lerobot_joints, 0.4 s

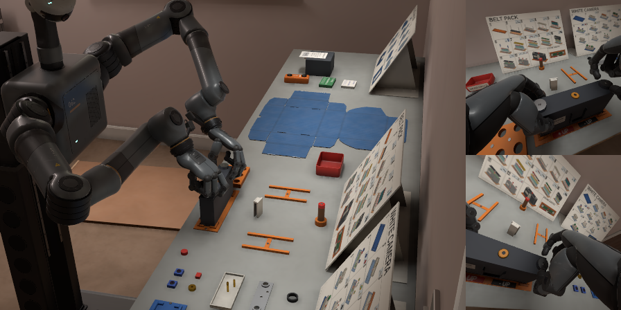R joints 55 57 -63 133 37 -100 100, 509 -104 937, 0 0 -100, 94 -34 0, 18, tips 17 22 108, 26 70 109, 6 44 74, -13 40 66. L joints 102 71 -110 117 -125 24 -78, 516 49 918, -1 -51 -86, -100 3 -1, 34, tips 16 -19 123, 26 -70 124, 6 -70 124, -14 -43 56. Torso joints 611. Base. Camera 929 -1412 1789, -23 85 -47, 97 24 -3
{"right_j1.pos": 55.1, "right_j2.pos": 56.8, "right_j3.pos": -63.4, "right_j4.pos": 132.5, "right_j5.pos": 37.1, "right_j6.pos": -99.8, "right_j7.pos": 99.6, "right_grip.pos": 19, "right_thumb_x.pos": 17.3, "right_thumb_y.pos": 22.0, "right_thumb_z.pos": 107.7, "right_index_x.pos": 26.0, "right_index_y.pos": 69.7, "right_index_z.pos": 109.2, "right_middle_x.pos": 5.6, "right_middle_y.pos": 43.7, "right_middle_z.pos": 74.4, "right_ring_x.pos": -13.1, "right_ring_y.pos": 40.1, "right_ring_z.pos": 66.2, "left_j1.pos": 101.6, "left_j2.pos": 71.1, "left_j3.pos": -110.4, "left_j4.pos": 117.5, "left_j5.pos": -124.5, "left_j6.pos": 24.4, "left_j7.pos": -77.5, "left_grip.pos": 35, "left_thumb_x.pos": 16.5, "left_thumb_y.pos": -19.4, "left_thumb_z.pos": 123.4, "left_index_x.pos": 25.6, "left_index_y.pos": -69.7, "left_index_z.pos": 124.4, "left_middle_x.pos": 5.6, "left_middle_y.pos": -69.6, "left_middle_z.pos": 124.1, "left_ring_x.pos": -13.6, "left_ring_y.pos": -43.0, "left_ring_z.pos": 56.3, "t1.pos": 611.0, "forward.pos": 0.0, "left.pos": 0.0, "turn_left.pos": 0.0}

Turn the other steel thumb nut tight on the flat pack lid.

{"right_j1.pos": 51.8, "right_j2.pos": 72.2, "right_j3.pos": -59.6, "right_j4.pos": 133.9, "right_j5.pos": 49.8, "right_j6.pos": -61.5, "right_j7.pos": 52.9, "right_grip.pos": 19, "right_thumb_x.pos": 17.0, "right_thumb_y.pos": 22.0, "right_thumb_z.pos": 107.6, "right_index_x.pos": 26.6, "right_index_y.pos": 69.8, "right_index_z.pos": 109.2, "right_middle_x.pos": 5.6, "right_middle_y.pos": 43.7, "right_middle_z.pos": 73.8, "right_ring_x.pos": -13.2, "right_ring_y.pos": 40.1, "right_ring_z.pos": 66.4, "left_j1.pos": 101.2, "left_j2.pos": 70.8, "left_j3.pos": -110.4, "left_j4.pos": 117.2, "left_j5.pos": -125.0, "left_j6.pos": 24.3, "left_j7.pos": -77.3, "left_grip.pos": 20, "left_thumb_x.pos": 19.4, "left_thumb_y.pos": -51.7, "left_thumb_z.pos": 114.3, "left_index_x.pos": 24.6, "left_index_y.pos": -54.6, "left_index_z.pos": 120.3, "left_middle_x.pos": 5.6, "left_middle_y.pos": -52.7, "left_middle_z.pos": 117.3, "left_ring_x.pos": -13.4, "left_ring_y.pos": -42.5, "left_ring_z.pos": 56.6, "t1.pos": 612.1, "forward.pos": 0.0, "left.pos": 0.0, "turn_left.pos": 0.0}
